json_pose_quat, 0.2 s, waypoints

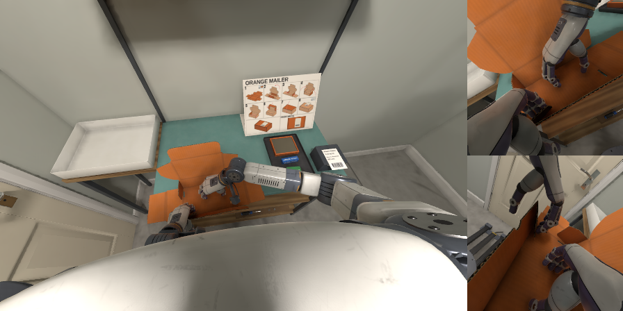R 361 43 867, 0 0 -100, 2 100 0, 61, tips 17 8 124, 22 85 125, 4 83 124, -12 85 121, -28 87 109. L 264 138 885, -2 -16 -99, -100 -5 3, 60, tips 15 -10 125, 21 -85 125, 4 -85 125, -12 -85 121, -28 -87 109. Base. Head -9 57. Camera 115 -11 1567, 54 -8 -84, -15 -99 0
{"right": {"position": [0.361, 0.043, 0.867], "rotation": [0.001, 0.010, 1.000, 0.000], "gripper": 0.061, "thumb": [0.017, 0.008, 0.124], "index": [0.022, 0.085, 0.125], "middle": [0.004, 0.083, 0.124], "ring": [-0.012, 0.085, 0.121], "little": [-0.028, 0.087, 0.109]}, "left": {"position": [0.264, 0.138, 0.885], "rotation": [0.064, 0.723, -0.686, 0.048], "gripper": 0.060, "thumb": [0.015, -0.010, 0.125], "index": [0.021, -0.085, 0.125], "middle": [0.004, -0.085, 0.125], "ring": [-0.012, -0.085, 0.121], "little": [-0.028, -0.087, 0.109]}, "base": [0.000, 0.000, 0.000], "head": [-0.151, 1.001]}

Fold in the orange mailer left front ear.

{"right": {"position": [0.363, 0.039, 0.854], "rotation": [0.001, 0.011, 1.000, -0.007], "gripper": 0.059, "thumb": [0.015, 0.010, 0.124], "index": [0.021, 0.084, 0.125], "middle": [0.004, 0.084, 0.125]}, "left": {"position": [0.303, 0.134, 0.898], "rotation": [0.059, 0.723, -0.686, 0.055], "index": [0.022, -0.083, 0.125]}, "head": [-0.150, 1.000]}
